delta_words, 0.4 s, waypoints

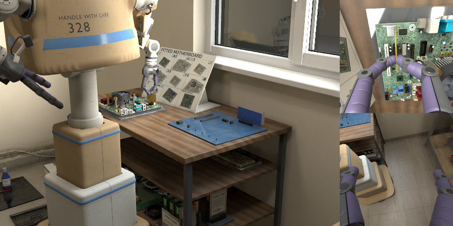R -299 281 1064, 65 65 39, 42 12 -90, 126, tips 0 -74 146, 0 74 147. L -107 570 2152, -5 100 -5, -79 -7 -60, 0, tips 0 6 145, 0 -5 145. Base. Camera 651, 0 30 95, 100 1 0

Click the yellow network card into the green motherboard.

R right 0 tipaway 0 L up 4 near 1 tipaway 2 tipright 2t500472481i500540467 B500500500
